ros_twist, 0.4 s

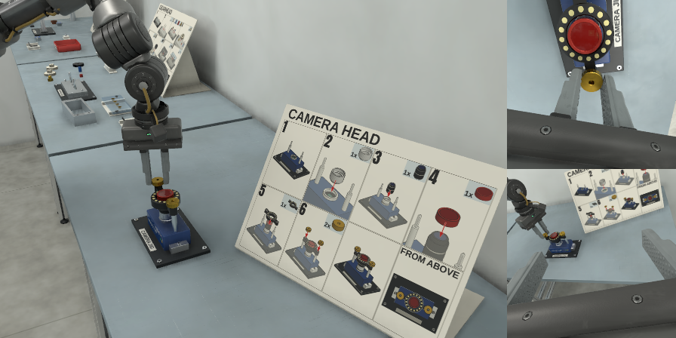R 512 -339 1173, 59 75 -30, 77 -64 -6, 110. L 563 143 937, 0 0 -100, -97 -25 0, 23. Camera 889 -715 1414, -13 88 -45, 99 15 0

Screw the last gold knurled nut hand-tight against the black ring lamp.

right_twist: {linear: {x: 0.000, y: 0.000, z: 0.000}, angular: {x: 0.00, y: 0.00, z: 0.00}}
right_gripper: {position: 0.110}
left_twist: {linear: {x: 0.000, y: 0.000, z: 0.000}, angular: {x: 0.00, y: 0.00, z: -0.60}}
left_gripper: {position: 0.000}
